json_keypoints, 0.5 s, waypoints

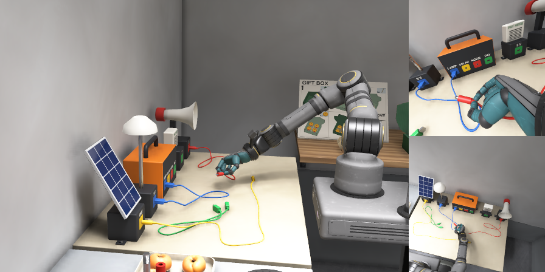R 463 -140 60, 30 78 -55, 85 -48 -22, 0, tips 15 31 91, 16 45 93, 6 37 53. Base. Camera 320 1362 579, 13 -96 -25, -99 -14 1
{"arm": {"points": [427.5, -234.0, 125.6, 455.0, -135.3, 62.3, 471.9, -144.8, 57.9], "thumb": [14.6, 30.9, 91.3], "index": [15.6, 44.7, 92.9], "middle": [5.6, 37.3, 53.0]}, "base": [0.0, 0.0, 0.000]}

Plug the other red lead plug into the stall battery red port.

{"arm": {"points": [442.6, -230.6, 118.2, 512.2, -153.8, 56.8, 519.2, -170.2, 47.6], "thumb": [18.7, 54.6, 73.1], "index": [21.9, 22.7, 73.4], "middle": [5.6, 37.4, 53.0]}}
